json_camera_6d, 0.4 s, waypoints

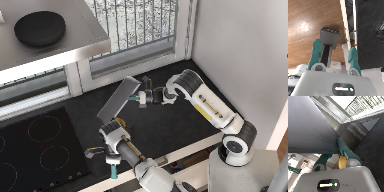R -86 8 1536, -99 2 -12, -12 -12 99, 2. L -100 249 1236, 1 69 72, 11 -72 68, 72. Camera 1355, -1 -69 -73
{"right": {"position": [-0.086, 0.008, 1.536], "rotation": [-0.004, -0.993, -0.121, -0.122, -0.120, 0.985], "gripper": 0.002}, "left": {"position": [-0.100, 0.249, 1.236], "rotation": [-0.994, -0.071, 0.085, 0.111, -0.721, 0.684], "gripper": 0.072}}

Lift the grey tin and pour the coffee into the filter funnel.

{"right": {"position": [-0.080, 0.011, 1.538], "rotation": [0.075, -0.978, -0.194, -0.232, -0.206, 0.951], "gripper": 0.000}, "left": {"position": [-0.100, 0.249, 1.236], "rotation": [-0.994, -0.072, 0.085, 0.111, -0.722, 0.683], "gripper": 0.072}}
